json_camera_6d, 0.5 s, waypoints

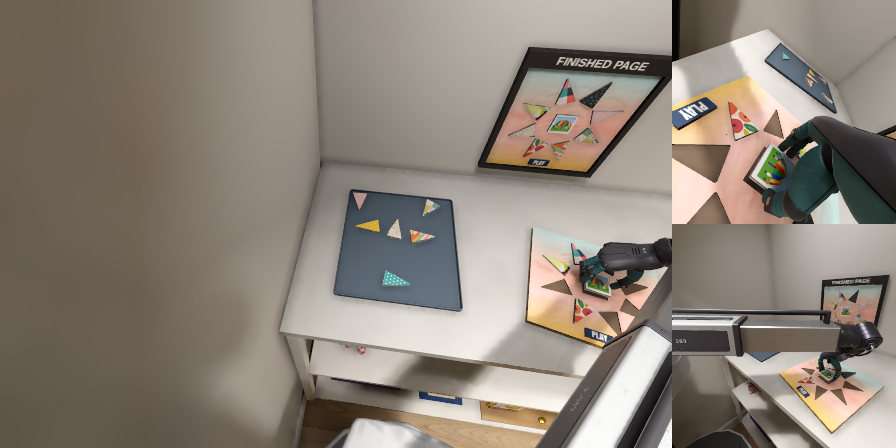R 654 141 824, 1 63 78, -93 -27 23, 52, tips 16 13 122, 24 81 123, 6 80 123, -8 30 67, -17 31 60. Base. Camera 770, 0 -62 -78
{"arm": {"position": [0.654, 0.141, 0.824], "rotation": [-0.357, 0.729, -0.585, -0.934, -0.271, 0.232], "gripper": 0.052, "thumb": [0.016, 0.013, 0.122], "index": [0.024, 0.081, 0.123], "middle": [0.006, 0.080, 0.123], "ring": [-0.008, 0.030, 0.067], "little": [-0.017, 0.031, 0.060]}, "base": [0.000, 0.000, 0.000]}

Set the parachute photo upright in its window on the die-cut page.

{"arm": {"position": [0.652, 0.148, 0.829], "rotation": [-0.357, 0.729, -0.585, -0.934, -0.271, 0.232], "gripper": 0.052, "thumb": [0.016, 0.012, 0.122], "index": [0.024, 0.082, 0.123], "middle": [0.006, 0.081, 0.123], "ring": [-0.008, 0.030, 0.068], "little": [-0.017, 0.031, 0.060]}, "base": [0.000, 0.000, 0.000]}
